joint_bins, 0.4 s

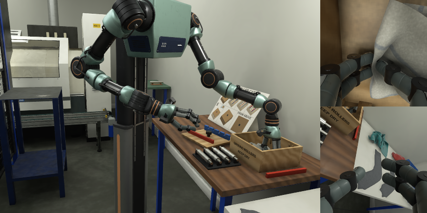R joints -53 3 128 72 -24 -46, 329 -149 224, 84 41 -36, 51 -34 79, 22, tips 0 -20 145, 12 19 146, -12 19 146. L joints 27 -3 51 2 -72 -36, 570 187 36, 11 -8 -99, -79 60 -14, 1, tips 0 11 144, 12 -7 146, -12 -7 145. Torso joints 935. Base. Camera 721 -984 525, -54 81 -24, 83 56 3

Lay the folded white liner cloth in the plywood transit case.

128 128 128 128 128 128 45 128 128 128 128 128 128 128 128 128 128 128 128 128 128 128 40 128 131 129 128 125 128 128 125 129 128 128 128 128
